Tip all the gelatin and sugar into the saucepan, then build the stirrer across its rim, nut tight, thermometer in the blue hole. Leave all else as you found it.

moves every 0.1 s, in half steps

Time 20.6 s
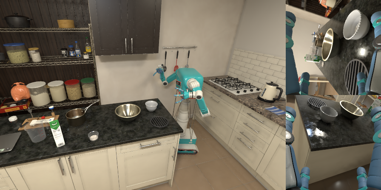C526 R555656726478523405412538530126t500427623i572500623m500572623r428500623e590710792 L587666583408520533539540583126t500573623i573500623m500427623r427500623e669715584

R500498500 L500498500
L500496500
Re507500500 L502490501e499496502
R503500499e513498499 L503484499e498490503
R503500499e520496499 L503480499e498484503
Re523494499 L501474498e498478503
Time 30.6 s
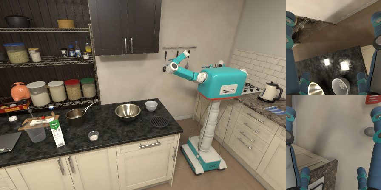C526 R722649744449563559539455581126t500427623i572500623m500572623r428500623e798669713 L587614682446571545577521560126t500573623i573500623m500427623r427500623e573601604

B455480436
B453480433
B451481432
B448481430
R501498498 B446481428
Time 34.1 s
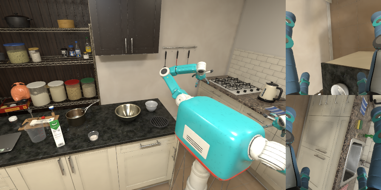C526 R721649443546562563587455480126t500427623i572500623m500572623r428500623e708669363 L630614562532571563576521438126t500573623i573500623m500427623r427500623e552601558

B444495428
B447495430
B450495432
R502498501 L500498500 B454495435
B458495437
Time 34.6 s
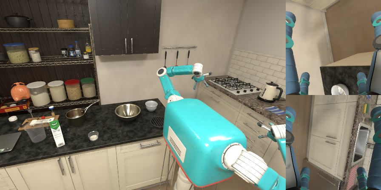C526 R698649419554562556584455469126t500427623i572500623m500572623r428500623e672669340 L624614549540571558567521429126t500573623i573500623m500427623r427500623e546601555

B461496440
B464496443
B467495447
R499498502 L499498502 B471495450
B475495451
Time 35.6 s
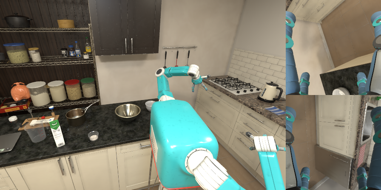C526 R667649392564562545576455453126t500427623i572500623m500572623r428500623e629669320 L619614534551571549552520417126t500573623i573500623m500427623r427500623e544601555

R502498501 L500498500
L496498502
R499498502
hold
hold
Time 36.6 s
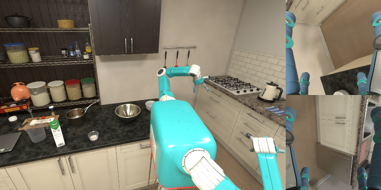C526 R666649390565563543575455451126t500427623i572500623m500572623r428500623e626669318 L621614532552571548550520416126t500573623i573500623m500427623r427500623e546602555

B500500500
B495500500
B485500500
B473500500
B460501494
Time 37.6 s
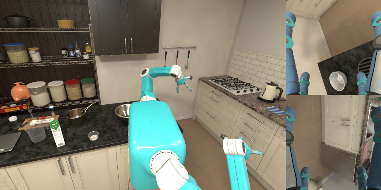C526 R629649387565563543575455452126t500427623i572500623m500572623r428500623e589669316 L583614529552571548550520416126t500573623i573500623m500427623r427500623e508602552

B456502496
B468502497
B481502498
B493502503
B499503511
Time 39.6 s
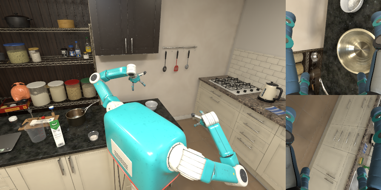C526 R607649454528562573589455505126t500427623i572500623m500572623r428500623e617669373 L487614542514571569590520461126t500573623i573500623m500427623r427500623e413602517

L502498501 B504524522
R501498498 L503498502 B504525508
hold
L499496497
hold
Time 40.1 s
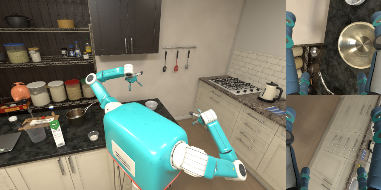C526 R606649458524563574589455509126t500427623i572500623m500572623r428500623e619669378 L482614542511571570591520465126t500573623i573500623m500427623r427500623e409602513

hold
hold
hold
hold
hold
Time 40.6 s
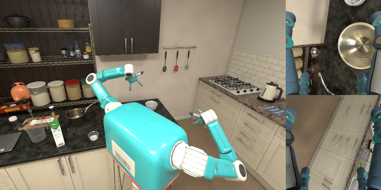C526 R606649458525563574589455508126t500427623i572500623m500572623r428500623e619669377 L483614542511571570591520465126t500573623i573500623m500427623r427500623e409602513

hold
L498502503499500497500t500497500i496500500m500504500r504500500 B500500500
L494510508499500494500t500488500i488500500m500512500r512500500
L484526516498498489500t500488500i488500500m500512500r512500500
L481542531498496482500t500490500i489500500m500511500r511500500
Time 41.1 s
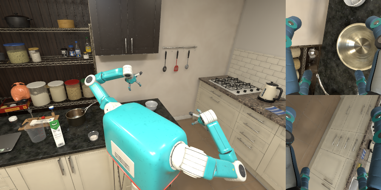C526 R605649457524562574589455508126t500427623i572500623m500572623r428500623e618669377 L480618544514571569592516465112t500563624i563500624m500437624r437500624e406606513

L481560545496496473500t500493500i489500500m500511500r511500500
L475570551494496469500t500495500i489500500m500511500r511500500
L467574552495496468500t500495500i489500500m500511500r511500500
L468576553497494466500t500494500i489500500m500511500r511500500e456600455
L472576556495494468500t500493500i489500500m500511500r511500500e467586453
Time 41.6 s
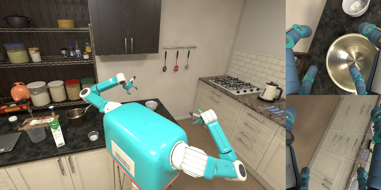C526 R606649458524562574589455508126t500427623i572500623m500572623r428500623e619669377 L474638559530567568595488470088t500554624i547500623m500453624r453500624e395632505

L476574556495494468500t500492500i488500500m500512500r512500500
L488568557493494468500t500491500i488500500m500512500r512500500
L506558555488494472500t500491500i488500500m500512500r512500500
L533546554483496476500t500490500i494500500m500506500r506500500
L558536554476496479500t500488500i494500500m500506500r506500500
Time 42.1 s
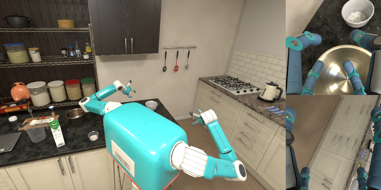C526 R606649458525562574589455508126t500427623i572500623m500572623r428500623e619669377 L474656574544563563589460478059t500540624i532500624m500468624r468500624e395647502

L572528554474496482500t500488500
L576524555474496482500t500492498i486500496m500514496r514500496
L579522554472494481500t500496500i498500500m500502500r502500500
L579522554471494482500t500498500i501500500m500499500r499500500e579512561
L581522555471496482500
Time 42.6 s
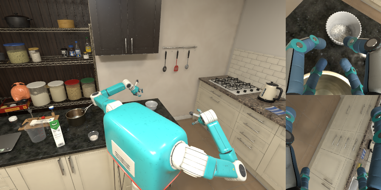C526 R606649458525562574589455508126t500427623i572500623m500572623r428500623e619669377 L496664590553569549581441496040t500529623i525500623m500475623r475500623e412644520

L581524555471496482500
L571522551474496485500
L559522545478500490500
L529526532483506503500
L498528518489512517500
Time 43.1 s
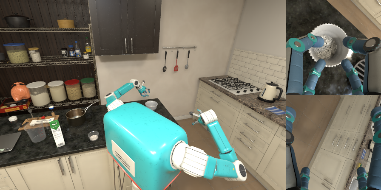C526 R606649458525563574589455508126t500427623i572500623m500572623r428500623e619669377 L513673603560574532575435511042t500528623i528500623m500472623r472500623e436649531

L476528500498520528500
L471530482502526536500
L493532468503528541500
L523532460503526541500
L543526459504524537500
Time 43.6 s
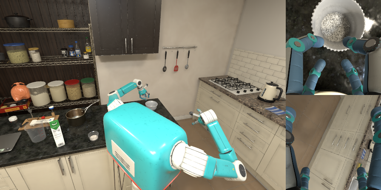C526 R606649458525563574589455508126t500427623i572500623m500572623r428500623e619669377 L511682597538590520592463491042t500528623i528500623m500472623r472500623e442646534

L545520463504520529500
L530512474502512518500
L515506486502506508500
L505500493501502503500
hold
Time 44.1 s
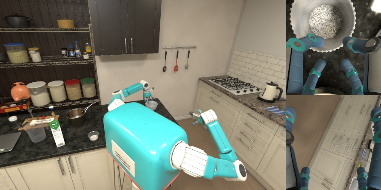C526 R606649458525563574589455508126t500427623i572500623m500572623r428500623e619669377 L518686591525595518596478481042t500528623i528500623m500472623r472500623e450646535

hold
hold
L497502501
L493508503
L485518504500498500500
L478528507500496500500
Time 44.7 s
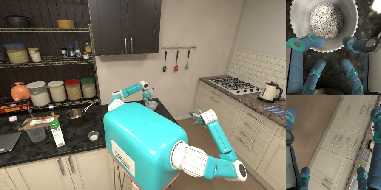C526 R606649458525563574589455508126t500427623i572500623m500572623r428500623e619669377 L517688592525595518596478481042t500528623i528500623m500472623r472500623e449646535

L477532509e490522493
L483534508499498497500
L492532504
L499528502
L502528501
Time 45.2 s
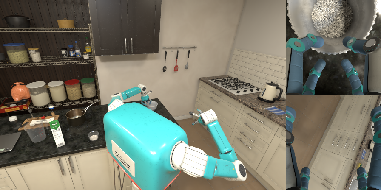C526 R606649458525563574589455508126t500427623i572500623m500572623r428500623e619669377 L513698594526595518596477483042t500528623i528500623m500472623r472500623e448651534

L502526501
L502522501
L503520499
L501516498
L498514499
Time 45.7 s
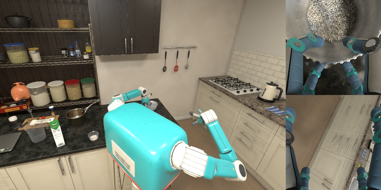C526 R606649458525563574589455508126t500427623i572500623m500572623r428500623e619669377 L514705594525595518596477483042t500528623i528500623m500472623r472500623e449654533

L498508499
L498504499
hold
hold
hold
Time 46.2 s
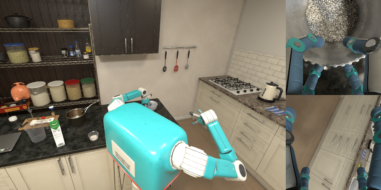C526 R606649458525563574589455508126t500427623i572500623m500572623r428500623e619669377 L514707594525595518596477483042t500528623i528500623m500472623r472500623e449655533

Lt500495500i495500500m500505500r505500500
hold
Lt500495500i495500500m500505500r505500500
Lt500495500i495500500m500505500r505500500
Lt500495500i495500500m500505500r505500500
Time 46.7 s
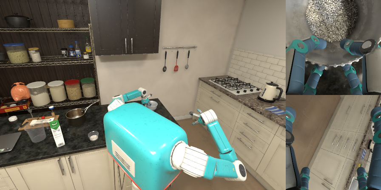C526 R606649458525563574589455508126t500427623i572500623m500572623r428500623e619669377 L514707594525595518596477483031t500522623i522500623m500478623r478500623e449655533

Lt500495500i495500500m500505500r505500500
Lt500495500i495500500m500505500r505500500
Lt500495500i495500500m500505500r505500500
Lt500495500i495500500m500505500r505500500
Lt500495500i495500500m500505500r505500500
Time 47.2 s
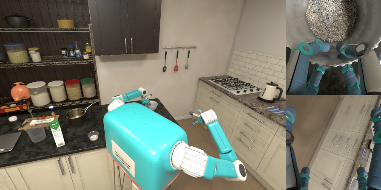C526 R606649458525563574589455508126t500427623i572500623m500572623r428500623e619669377 L514707594525595518596477483016t500514623i516500623m500484623r484500623e449655533

Lt500495500i495500500m500505500r505500500
Lt500495500i494500500m500506500r506500500
Lt500495500i494500500m500506500r501500500
Lt500494499i494500499m500501499r500500499
Lt500493496i491500495m500510495r511500495
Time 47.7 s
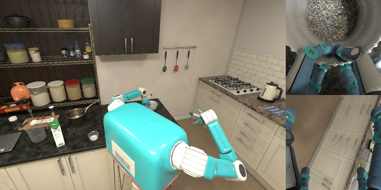C526 R606649458525563574589455508126t500427623i572500623m500572623r428500623e619669377 L514707594526595518596477483007t500509624i510500624m500489625r487500624e449655533

Lt500483488i476500482m500526482r527500482
Lt500479484i471500476m500532475r533500476
Lt500479484r531500476
L500494500i471500476m500531474r531500475
L500490500t500479484m500532474r532500475
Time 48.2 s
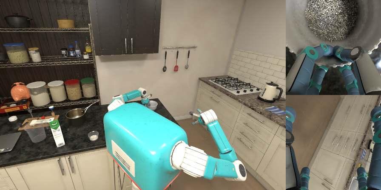C526 R606649458525563574589455508126t500427623i572500623m500572623r428500623e619669377 L514707594525595518596478483003t500507623i508500622m500490623r490500623e450655533

L500482500i470500475m500532473r532500474
L498472499503498499500t500478483i470500474m500533472r533500473
L494462498503496499500t500476480i467500469m500536467r536500468
L487452498503494499500t500475479i466500467m500537465r537500466
L473448501501486498500t500474478i465500466m500538463r538500464
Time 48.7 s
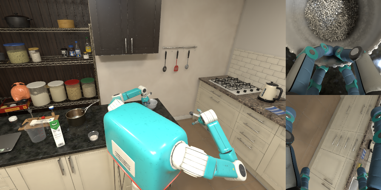C526 R606649458525563574589455508126t500427623i572500623m500572623r428500623e619669377 L513700594524595519597479486002t500506622i507500622m500491623r490500623e448652533

L454452503501478498500
L436456505501470498500
L426456505501462498500
L419456505501458498500
L419458505501458498500
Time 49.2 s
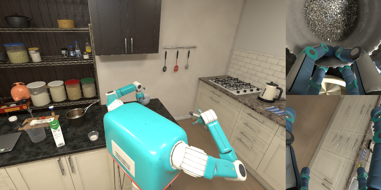C526 R606649458525563574589455508126t500427623i572500623m500572623r428500623e619669377 L495689596517595525596479516002t500506622i507500622m500491623r490500623e434645532

L419458505501460498500
L419458505501460498500e454476486
L418458507502460501500e456476482
L419460505502460501500e460466485
L418462502501464498500e456462479
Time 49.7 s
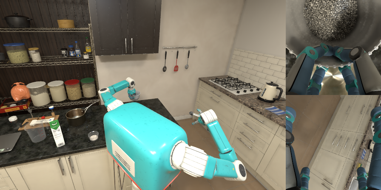C526 R606649458525563574589455508126t500427623i572500623m500572623r428500623e619669377 L473679598506595530583479551002t500506622i507500622m500491623r490500623e422636528

L416468498501468498500e454462476
L415470497502472501500e455456474
L414474495502476501500m499538462
L414472495502476501500
L414472495502476501500
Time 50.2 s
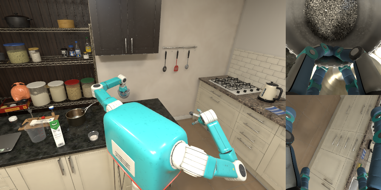C526 R606649458525563574589455508126t500427623i572500623m500572623r428500623e619669377 L449672597498595530566479572002t500506622i507500622m500491623r490500623e410624520

L414472495503476499500
L414474495503476499500
L414472495502476501500
L413472496502476501500
L413472496502476501500
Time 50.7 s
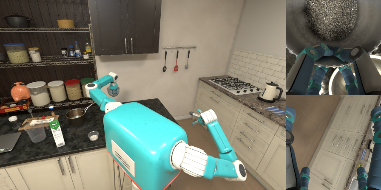C526 R606649458525563574589455508126t500427623i572500623m500572623r428500623e619669377 L424666596491595529548478585002t500506622i507500622m500491623r490500623e402622513

L414472495502476501500
L414472495502476501500t499475479i466499467m499538462r538499464
L413472496502476501500t499475479i466499467m499538462r538499464
L415472497502476501500t499475479i466499467m499538462r538499464
L416474496502476501500t499475479i466499467m499538462r538499464
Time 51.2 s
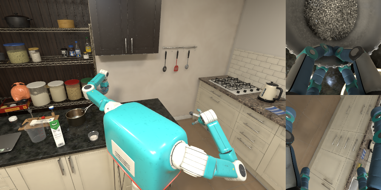C526 R606649458525563574589455508126t500427623i572500623m500572623r428500623e619669377 L400660594485595526527479594002t500506622i507500622m500491623r490500623e399623510

L423476496502478501500t499475479i466499467m499538462r538499464
L433478495502482501500t499475479i466499467m499538462r538499464
L453482497503488502500t499475479i466499467m498538462r538499464
L475486497502492504500t499475479i466499467m498538462r538499464
L488490499t499475479i466499467m498538462r538499464
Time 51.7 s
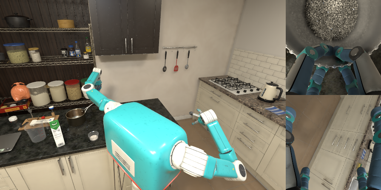C526 R606649458525563574589455508126t500427623i572500623m500572623r428500623e619669377 L385656593481595524513478597002t500506622i507500622m500491623r490500623e399621509

Lt499475479i466499467m498538461r538499464
Lt499475479i466499467m498538461r538499464
Lt499475479i466499467m498538461r538499464
Lt499475479i466499467m498538461r538499464
Lt499475479i466499467m498538461r538499464
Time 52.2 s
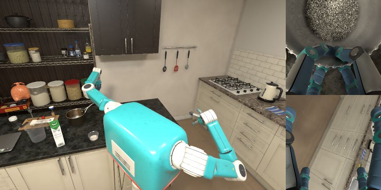C526 R606649458525563574589455508126t500427623i572500623m500572623r428500623e619669377 L384656593481595524512478597002t500506622i507500622m500491623r490500623e399621510

Lt499475479i466499467m498538461r538499464
L498496496504496501500t499475479i466499467m498538461r538499464
L495496494504492501500t499475479i466499467m498538461r538499464
L488498489505486496500t499475479i466499467m498538461r538499464
L483502486509478494500t499475479i466499468m498538461r538499464
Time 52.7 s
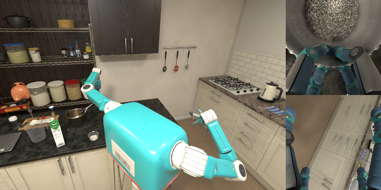C526 R606649458525563574589455508126t500427623i572500623m500572623r428500623e619669377 L383656592480595524506476597002t500506622i507500622m500491623r490500623e397622508

L475506480513468492500t499475479i466499468m498538461r538499464
L470506477515462489500t499475479i466499468m498538461r538499464
L468506476513460487500t499475479i466499468m498538461r538499464
L469508474513458487500t499475479i466499468m498538461r538499464
L469508474515458489500t499475479i466499468m498538461r538499464
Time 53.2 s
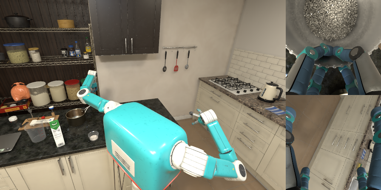C526 R606649458525563574589455508126t500427623i572500623m500572623r428500623e619669377 L375660586481594529469467589002t500506622i507500622m500491623r491500623e391630501

L469508474515458489500t499475479i466499468m498538461r538499464
L468508476513460487500t499475479i466499468m498538460r538499463
L468508476513460487500t499475479i466499468m498538460r538499463
L469508474515458489500t499475479i466499468m498538460r538499463
L469508474515458489500t499475479i466499468m498538460r538499463
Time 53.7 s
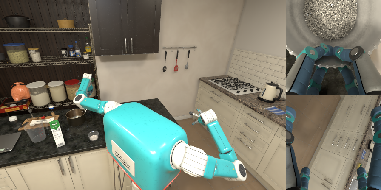C526 R606649458525563574589455508126t500427623i572500623m500572623r428500623e619669377 L367664579481592533433463564002t500506622i507500622m500491623r491500623e387637493

L469506474515460489500t499475479i466499468m498538460r538499463
L471506475515462489500t499475479i466499468m498538460r537499463
L475502476521466490500t499475479i466498468m498538460r537499463
L480498476526472494500t499475479i466498468m498538460r537499463
L483494476534480497500t499475479i466498468m498538460r537499463
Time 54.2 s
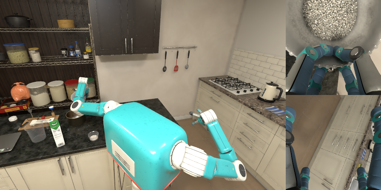C526 R606649458525563574589455508126t500427623i572500623m500572623r428500623e619669377 L359666573477587543413462530002t500506622i507500622m500491623r491500623e384646484

L487490477540486498500t499475479i466498468m498538460r537499463
L489488478543488501500t499475479i466498468m498538460r537499463
L490486479545490502500t499475479i466498468m498538460r537499463
L493486478542490502500t499475479i467498468m498538460r537499463
L493488478539490503500t499475480i467498469m498538461r537499464e528570459
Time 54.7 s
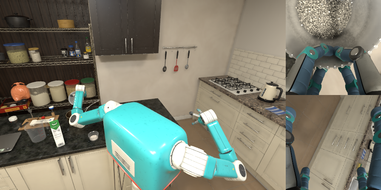C526 R606649458525563574589455508126t500427623i572500623m500572623r428500623e619669377 L356664568471564571410456503002t500506622i507500622m500491623r491500623e386664468

L493492478539492503500t499475480i467498469m498538461r537499464e534568465
L495496479535492505500t499475479i467498469m498538460r537499464
L497496479533492505500t499475479i467498469m498538460r537498464
L500498478530492506500t499475479i467498469m498538460r537498464
L499498477528492505500t499475479i467498469m498538460r537498464
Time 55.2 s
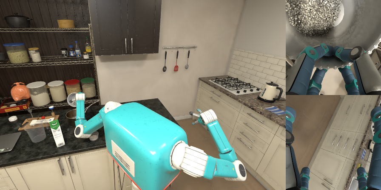C526 R606649458525563574589455508126t500427623i572500623m500572623r428500623e619669377 L355663563463537585412456481002t500506622i507500622m500491623r492500623e397681460

L499498477530492506500t499475479i467498469m498538460r537498464
L499500477530494506500t499475479i467498469m498538460r536498464
L500500478530494506500t499475479i467498469m498538460r536498464
L500498478530494506500t499475479i467498469m498538460r536498464
L503498478529496508500t499475479i467498469m498538460r536498464
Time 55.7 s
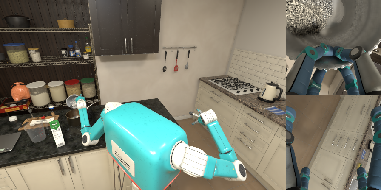C526 R606649458525563574589455508126t500427623i572500623m500572623r428500623e619669377 L354663557456511589416460463002t500506622i507500622m500491623r492500622e410692455

L504498476530498509500t499475479i467498469m498538460r536498464
L505498475530500509500t499475480i467498469m498538460r536498464
L505498475530500509500t499475480i467498469m498538460r536498464
L505498475530500509500t499475480i467498470m498538460r536498465
L507498476530500509500t499475479i467498469m498538459r536498464
